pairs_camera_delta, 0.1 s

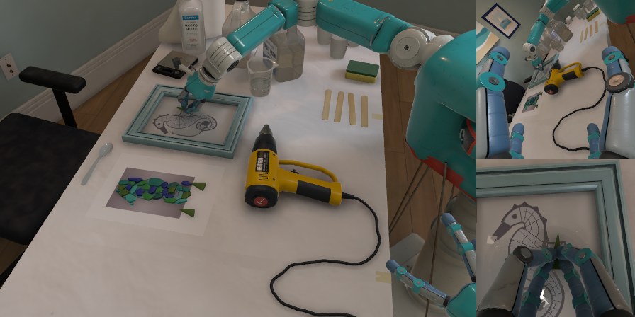R -145 -150 1224, -51 49 71, 78 -8 62, 8, tips 0 -7 121, 8 0 123, 0 15 126, -12 0 126. L 300 148 655, -27 -56 79, 96 -18 20, 126, tips 0 73 123, 73 0 123, 0 -73 123, -73 0 123. Camera 778, -1 -72 -70

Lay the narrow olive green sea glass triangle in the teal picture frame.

R: position x=+0 y=+1 z=+0 grip=-8 thumb thumb_x=+0 thumb_y=+2 thumb_z=-1 index index_x=-3 index_y=+0 index_z=-2 middle middle_x=+0 middle_y=-14 middle_z=-6 ring ring_x=+12 ring_y=+0 ring_z=-6 | L: position x=+0 y=+0 z=+0
